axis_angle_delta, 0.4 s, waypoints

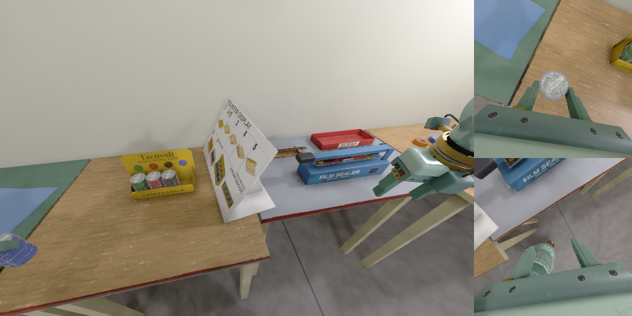R 368 -386 1072, 17 -3 -98, -17 -99 0, 70. L 324 521 989, 53 18 -83, 30 -95 -1, 51. Base. Camera 159 -5 1363, 77 -4 -64, -5 -100 0

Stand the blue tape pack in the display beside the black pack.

right position: 0.1 0.0 -0.1; rotation: 0.90 0.36 0.24 0.3
left position: 5.3 -5.6 2.6; rotation: -0.64 -0.31 -0.70 0.5; gripper: 4.7
base: 0.0 0.0 0.0
